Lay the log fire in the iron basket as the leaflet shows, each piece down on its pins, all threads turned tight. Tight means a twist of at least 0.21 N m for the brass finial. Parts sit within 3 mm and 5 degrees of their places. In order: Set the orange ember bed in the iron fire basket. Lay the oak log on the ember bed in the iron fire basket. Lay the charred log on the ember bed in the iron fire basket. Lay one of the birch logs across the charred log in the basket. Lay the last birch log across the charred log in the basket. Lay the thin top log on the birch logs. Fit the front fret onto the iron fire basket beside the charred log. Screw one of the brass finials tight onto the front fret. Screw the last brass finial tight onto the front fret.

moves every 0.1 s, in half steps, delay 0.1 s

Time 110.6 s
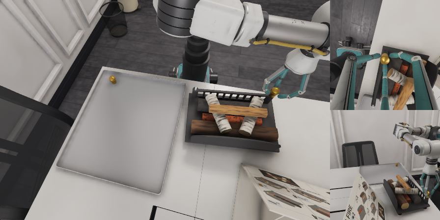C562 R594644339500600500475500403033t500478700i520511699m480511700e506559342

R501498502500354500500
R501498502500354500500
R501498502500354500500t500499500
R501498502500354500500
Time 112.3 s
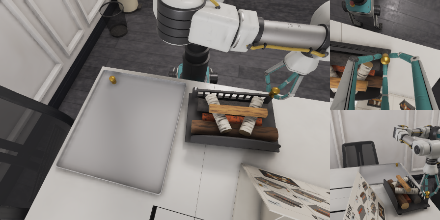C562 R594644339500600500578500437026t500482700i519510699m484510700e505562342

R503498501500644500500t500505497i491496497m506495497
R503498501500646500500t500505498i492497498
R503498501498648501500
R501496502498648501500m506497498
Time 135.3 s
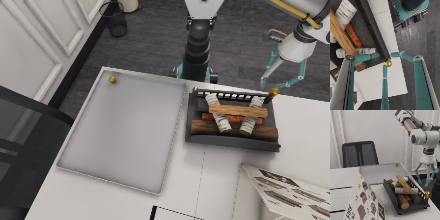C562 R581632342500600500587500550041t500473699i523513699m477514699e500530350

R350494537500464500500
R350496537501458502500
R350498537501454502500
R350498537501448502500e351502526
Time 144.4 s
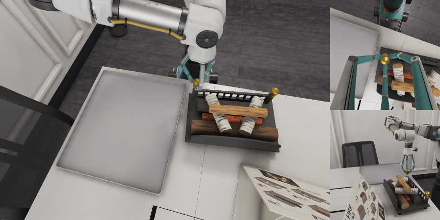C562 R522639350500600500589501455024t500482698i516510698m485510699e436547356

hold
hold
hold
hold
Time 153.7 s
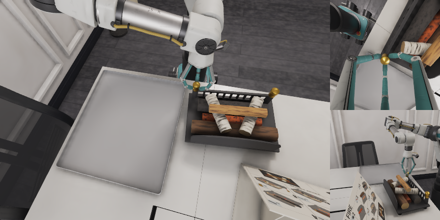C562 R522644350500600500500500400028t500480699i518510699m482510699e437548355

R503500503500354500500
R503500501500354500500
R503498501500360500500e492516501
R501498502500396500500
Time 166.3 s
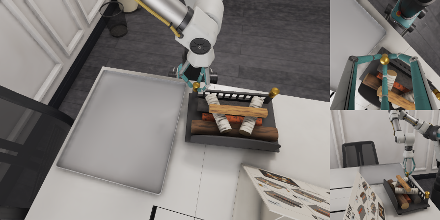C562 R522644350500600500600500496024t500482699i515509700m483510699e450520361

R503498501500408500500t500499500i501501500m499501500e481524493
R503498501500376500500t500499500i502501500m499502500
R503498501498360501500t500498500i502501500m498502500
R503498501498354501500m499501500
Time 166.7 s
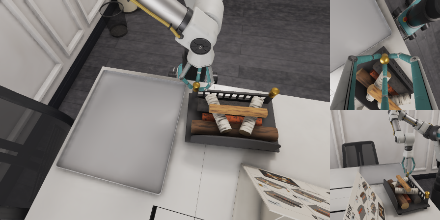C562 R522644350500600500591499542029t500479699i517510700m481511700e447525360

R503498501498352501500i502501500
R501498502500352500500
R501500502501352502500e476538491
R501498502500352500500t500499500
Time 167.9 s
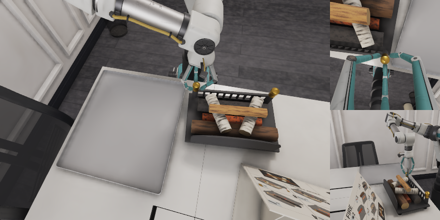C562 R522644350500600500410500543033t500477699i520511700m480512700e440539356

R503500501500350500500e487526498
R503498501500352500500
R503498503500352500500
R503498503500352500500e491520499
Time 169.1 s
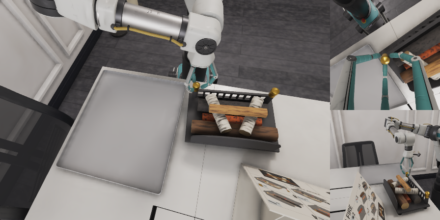C562 R522644350500600500536500407033t500477699i520511700m480512700e437549355

hold
R503498501
hold
hold
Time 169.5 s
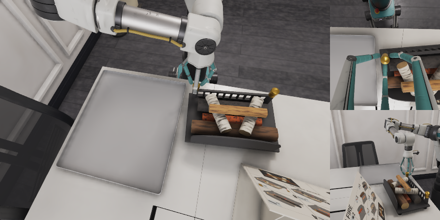C562 R522644350500600500573500432033t500477699i520511700m480512700e436551355

hold
R501498502500504500500t500502500i497498500m503498500
R501498502500514500500t500505500i495497500m505497500
R501498502500552500500e495494504
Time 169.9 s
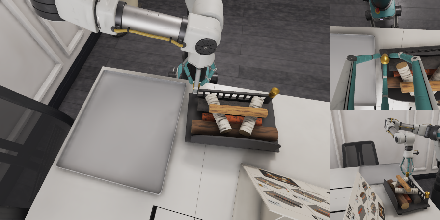C562 R522644350500600500573500432029t500478699i518510700m482511700e436551355

R503498501500592500500t500505500i499499500m500499500
R503498503500626500500t500502499i495498498m504496498e499482504
R503498501500642500500t500506498i489495496m510493496
R503498501500650500500t500505498i490497497m509495497
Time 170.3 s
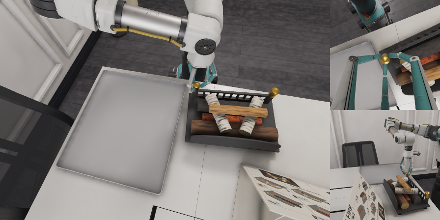C562 R522644350500600500526500403025t500481699i517509700m484510699e437549355

R503498501500652500500e499484504
R503498501500652500500
R503498501500652500500e502478506
R503496501501654502500
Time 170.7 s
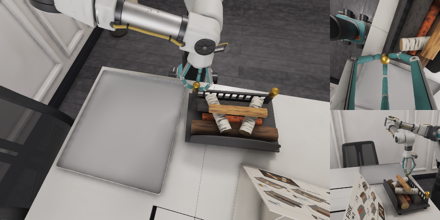C562 R522644350500600500457500410025t500482699i517509700m484510699e437547355

R501498502500654500500
R501498502500654500500
R501498502500652500500i489498497m508494497e502476508
R501496502500652500500
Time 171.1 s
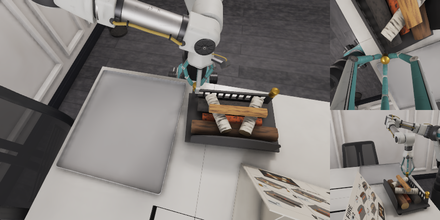C562 R522644350501600500402501479025t500481699i517508700m484510699e438543356

R503496503501652502500
R503498503501654502500e510472505
R503498503500654500500t500506498i489499497m506492497
R503498501500654500500m504490498
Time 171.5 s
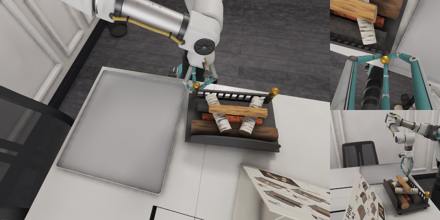C562 R522644350500600500412500548024t500481699i517508699m487513699e440540356

R503498503500652500500t500507498i488499497m504487498e509472508
R503498501500652500500t500508498i487498496m505487497
R503498501501654502500
R503498501500654500500m508491496e511470509
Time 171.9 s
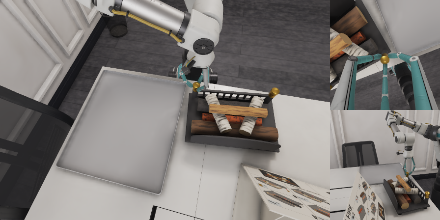C562 R522644350500600500474500597024t500481699i516509699m485509699e442535357

R501498502500646500500i486498496m509492497
R503498501500608500500i486500497m507490497
R503498501500564500500m505487497
hold
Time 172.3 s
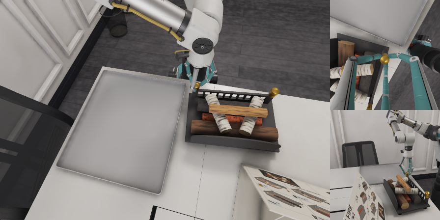C562 R522644350500600500543500590024t500481699i516509699m486511699e444530358

hold
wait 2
R503500501500502500500t500511497i484497495m508483495
R503500501500504500500t500520493i473491489m519476489
Rt500528489i463485483m529471483
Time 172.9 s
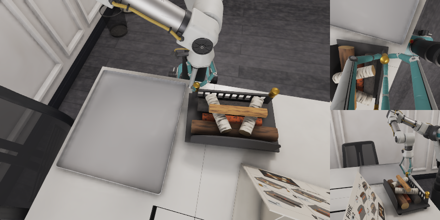C562 R522644350500600500550500587024t500481699i515508699m486511699e444530358

R503498501500506500500m529471482
R503498501500514500500t500528489m529470482
R503498501498524501500
R503498501499532503500m529469482
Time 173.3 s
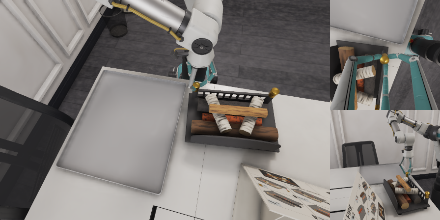C562 R522644350501600500552499585022t500482698i514508699m486511699e444530358

R503498501501536502500
R503498501500536500500
R502498499500538500500i464487483m528468482e502488506
R503498501500538500500
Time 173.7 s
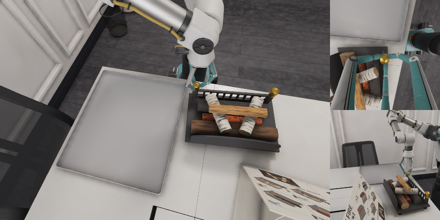C562 R522644350500600500567500574022t500482698i515507699m486511699e445528359

R503498501500536500500m527467482
R503498501500528500500
Ri462489483m527466482
hold
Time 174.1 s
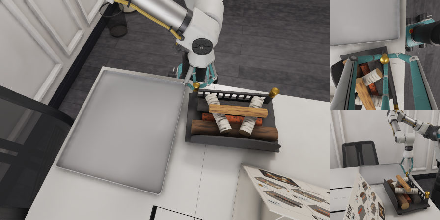C562 R522644350500600500579500562022t500482698i515507699m486511699e446526359

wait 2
Ri462490484m526465482
Rt500521492i472490489m524478487
R503498501500498500500t500507498i490497497m507490497
R503498501500494500500t500499500i500501500m499500500
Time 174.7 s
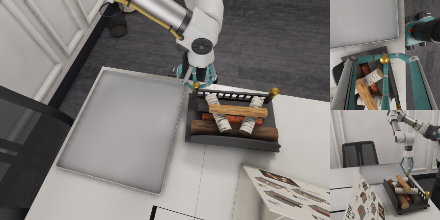C562 R522644350500600500580500560022t500482698i516507699m487512699e446526359

R501498502500490500500t500499500i501501500m498500500
R501496502498490501500t500499500i501501500m498500500
R503480501498492501500t500498500i501501500m498500500
R503458501t500494500i506504500m494502500
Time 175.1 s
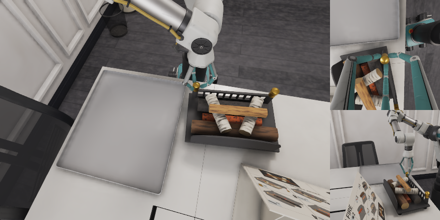C562 R522644350500600500577500564028t500479699i518508699m484513699e446527359

R501430504493498498500t500489500i510507500m488504500
R499410504488500495500t500485501i513509500m485506500
R501406508478500490500t500486501i512509500m487506500
R499414511468500485500m492504500
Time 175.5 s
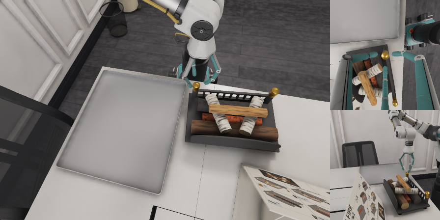C562 R522634350502600496576501565057t500464699i530516699m470518699e443523363

R499428511463498482500i504503500e450452575
R499438511460498481500
R499442511459500482500
R499440511459500482500
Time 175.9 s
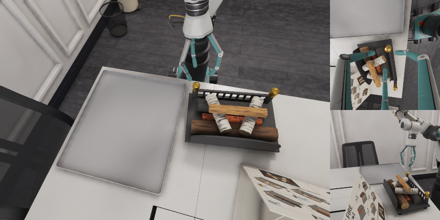C562 R522622350511597477576507564069t500459700i535521699m465521699e436515374

R499432511461500483500
R499428509466500486500
R500444506476500491500e468484556
Re479492534
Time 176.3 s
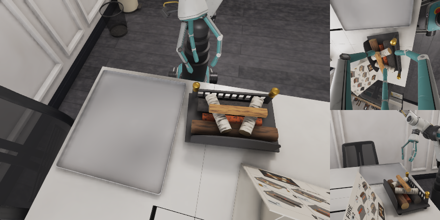C562 R522611350520588456577514562070t500459700i536521699m465521699e429508388

R503486503495500497500
R504494501
hold
hold
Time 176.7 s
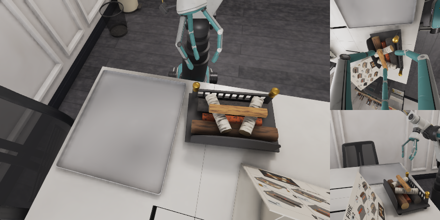C562 R522609350521587454577514562070t500459700i536521699m465521699e428508390

hold
hold
hold
hold
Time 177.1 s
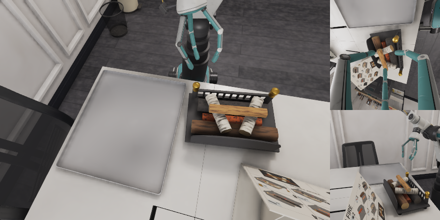C562 R522609350521587454577514562070t500459700i536521699m465521699e428508390

hold
hold
hold
hold
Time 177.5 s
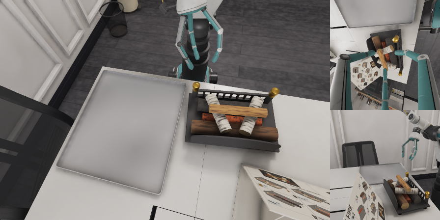C562 R522609350521587454577514562070t500459700i536521699m465521699e428508390

done
